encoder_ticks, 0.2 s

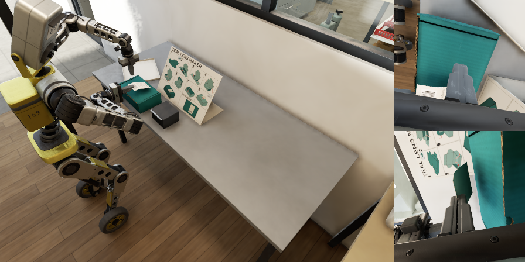R joints 46 11 -97 110 -41 -103 -1, 425 23 908, 100 -3 -9, -9 0 -100, 0. L joints 108 25 -117 87 108 -73 -36, 489 113 931, 0 0 -100, 100 -2 0, 0. Torso joints 388. Base. Camera -65 -1068 1791, 45 49 -74, 74 -67 0
2566,2169,944,3296,1576,879,2041,0,3277,2328,719,3037,3281,1221,1642,0,388,0,0,2048

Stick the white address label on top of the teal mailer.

2564,2156,945,3283,1577,883,2040,0,3277,2329,719,3036,3281,1221,1641,1,388,0,0,2048
